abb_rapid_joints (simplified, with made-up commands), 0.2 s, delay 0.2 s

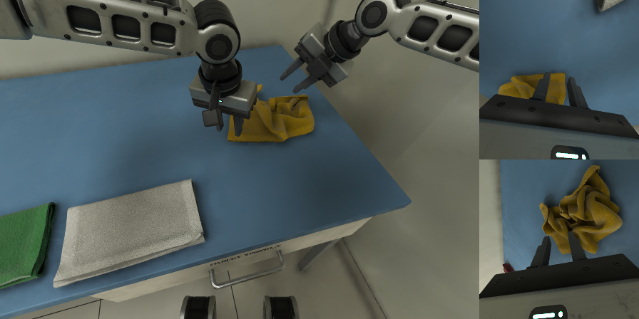R joints 86 42 -86 86 93 -55 -113, 581 -124 930, 36 47 -81, -31 -75 -58, 34. L joints 105 18 -110 95 94 -68 56, 464 24 891, 16 -5 -99, 35 94 1, 34. Torso joints 356. Base. Head 0 52. Camera 115 0 1222, 62 0 -79, 0 -100 0
T_ROB_R: MoveAbsJ [85.7,42.0,-85.7,86.0,92.7,-55.2,-112.7], v10, fine, tool0;
T_ROB_R: g_MoveTo 33.7;
T_ROB_L: MoveAbsJ [104.6,17.6,-110.5,95.3,94.2,-67.9,55.8], v10, fine, tool0;
T_ROB_L: g_MoveTo 33.8;
Set_torso [356.1];
Set_base [0.0,0.0,0.0];
Set_head [0.1,51.9];

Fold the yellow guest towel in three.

T_ROB_R: MoveAbsJ [81.9,38.0,-83.3,77.7,94.3,-50.5,-133.4], v200, fine, tool0;
T_ROB_L: MoveAbsJ [102.9,13.9,-112.6,88.5,93.4,-66.0,60.9], v150, fine, tool0;
Set_base [-0.1,0.0,0.0];
